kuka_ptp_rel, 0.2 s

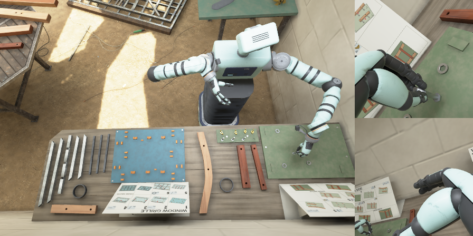R joints 75 90 -7 141 -114 72 -71, 375 -116 1271, 23 91 -35, 97 -25 -1, 81, tips 13 -10 103, 18 89 104, 3 90 105. L joints 72 77 -54 97 94 -71 51, 600 314 969, -1 -1 -100, -99 15 1, 1, tips 13 -31 105, 20 -45 105, 5 -45 105. Torso joints 201. Base. Camera 830 -328 2136, -36 -5 -93, -1 100 -5

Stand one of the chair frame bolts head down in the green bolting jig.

R: PTP_REL {A1 -0.11, A2 0.03, A3 0.10, A4 0.00, A5 0.05, A6 -0.04, A7 -0.02}
L: PTP_REL {A1 -1.02, A2 -0.94, A3 1.68, A4 -11.49, A5 4.76, A6 2.19, A7 -13.43}
L: GRIP(0.0)
